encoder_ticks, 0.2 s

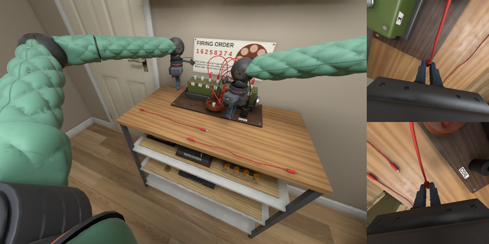R joints 115 23 -113 108 108 -70 18, 692 45 933, 2 3 -100, 87 -49 0, 10. L joints 113 55 -111 98 104 -84 -34, 805 369 967, 1 -4 -100, -96 -29 1, 10. Torso joints 535. Base. Camera 141 38 1304, 70 32 -64, 41 -91 0
3361,2310,765,3280,3275,1251,2248,10,3337,2675,782,3160,3231,1089,1664,10,535,0,0,2048

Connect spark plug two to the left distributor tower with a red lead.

3358,2309,780,3277,3230,1330,2333,0,3323,2680,816,3121,3278,1146,1674,0,535,0,0,2048
